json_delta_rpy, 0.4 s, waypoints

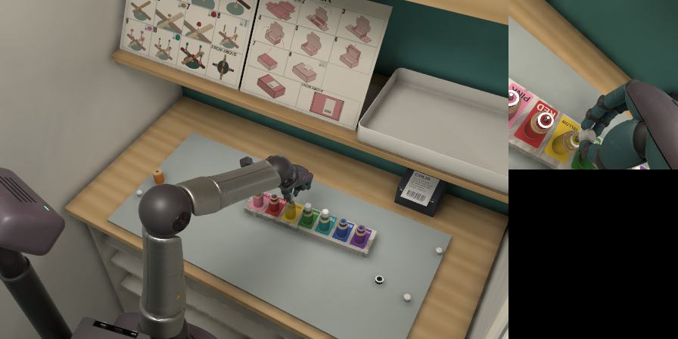R 552 -159 125, -1 0 -100, 99 -15 -1, 10, tips 15 34 124, 23 59 125, 6 59 125, -10 43 55, -22 41 51. Base. Camera -416 -421 1277, 65 24 -72, 31 -95 -4

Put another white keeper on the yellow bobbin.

{"arm": {"position": {"x": 1.9, "y": 0.6, "z": -14.0}, "rotation": {"roll": -2.1, "pitch": 0.5, "yaw": 0.0}, "grip": 0.00, "thumb": {"thumb_x": 0.7, "thumb_y": 11.8, "thumb_z": -3.2}, "index": {"index_x": -1.1, "index_y": -5.7, "index_z": -2.0}, "middle": {"middle_x": -0.3, "middle_y": -6.9, "middle_z": -2.9}, "ring": {"ring_x": -0.2, "ring_y": 0.3, "ring_z": -0.3}, "little": {"little_x": 0.7, "little_y": -0.9, "little_z": 0.8}}, "base": {"forward": 0.1, "left": 0.7, "turn_left": 0.0}}
